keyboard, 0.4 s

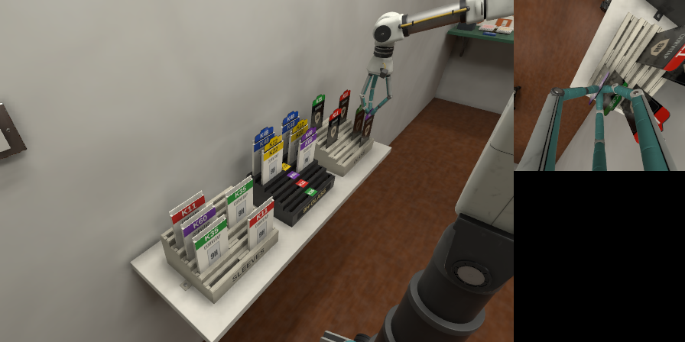R 421 516 1046, 2 100 -1, -76 3 65, 0, tips 0 -7 199, 4 3 199, -4 3 199. Base. Camera 698, 0 60 80, 100 0 0

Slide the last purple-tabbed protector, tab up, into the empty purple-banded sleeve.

> d1 r41 z11
